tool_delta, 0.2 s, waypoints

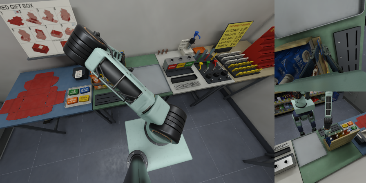R -125 697 514, -1 100 4, 21 4 -98, 13. Base. Camera 758, 0 87 50, 100 0 0

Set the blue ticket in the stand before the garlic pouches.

R500500488 B500500500
